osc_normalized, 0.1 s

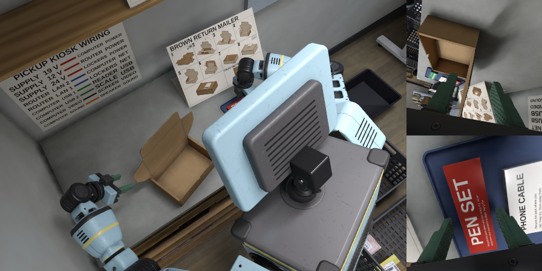R 445 -463 842, 0 1 -100, -91 41 0, 63. L 593 151 1006, -10 -66 -74, 99 -11 -5, 50. Base. Camera 67 326 2134, 30 -37 -88, -84 -53 -6

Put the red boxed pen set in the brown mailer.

[-0.002, -0.001, -0.052, 0.000, 0.000, 0.000, -0.14, 0.000, 0.000, 0.000, 0.000, 0.000, 0.000, 0.09, 0.000, 0.000, 0.000]
